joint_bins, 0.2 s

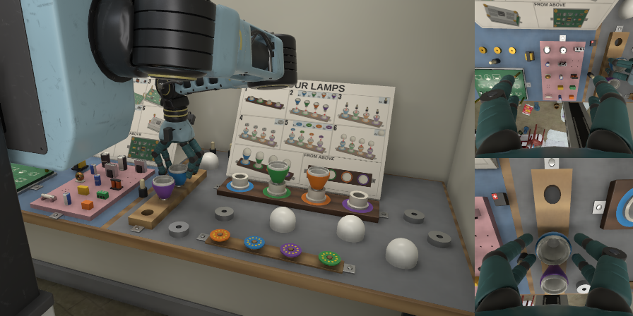R joints 77 17 -100 85 -101 76 -19, 458 -24 65, 0 -1 -100, -1 -100 1, 60, tips 19 -38 131, 19 38 131, -19 38 131, -19 -38 131. L joints 94 54 -88 107 -86 94 -37, 461 217 248, 0 0 -100, 0 -100 0, 112, tips 19 66 131, 19 -66 131, -19 -66 131, -19 66 131. Torso joints 742. Base. Camera -360 -466 469, 88 30 -38, 33 -94 1

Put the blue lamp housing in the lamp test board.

128 128 128 128 128 128 128 134 128 130 128 128 125 128 128 126 128 128 131 128 128 128 128 128 128 128 128 255 128 128 128 128 128 128 128 128 128 128 128 128 128 128 128 128
